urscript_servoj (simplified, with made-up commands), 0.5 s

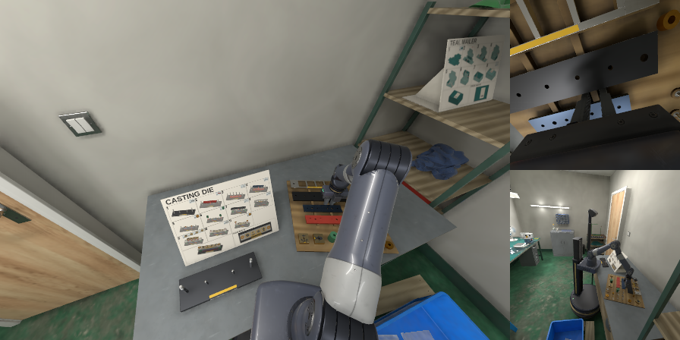R joints 14 61 72 -1 47 -22, 573 -132 22, 0 -1 -100, 14 -99 1, 20. Torso joints 537. Base. Head 9 45. Camera 22 166 765, 70 11 -71, 16 -99 0
servoj([0.2477, 1.0585, 1.2595, -0.0136, 0.8245, -0.3761])
rq_move(209)
set_torso([0.537])
set_base([0.000, 0.000, 0.0000])
set_head([0.1558, 0.7846])

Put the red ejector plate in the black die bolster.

servoj([0.2526, 0.9270, 1.3009, 0.0003, 0.9113, -0.7391])
rq_move(135)
set_base([0.000, 0.000, -0.0003])
